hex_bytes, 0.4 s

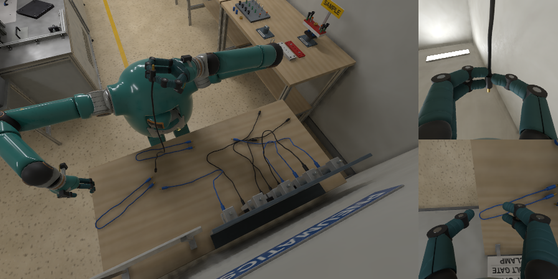R -510 798 174, 0 100 -1, 92 0 40, 50, tips 0 -34 146, 12 33 147, -12 33 147. L -141 352 364, -64 -39 -67, 73 -1 -69, 5, tips 0 13 129, 12 -8 130, -12 -10 130. Base. Camera 974, 2 88 47, 100 -2 0

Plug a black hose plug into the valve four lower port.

80080080080080080099B8008008008008008008008008008E380979E800800800FFF800800800800800800800800800800800800
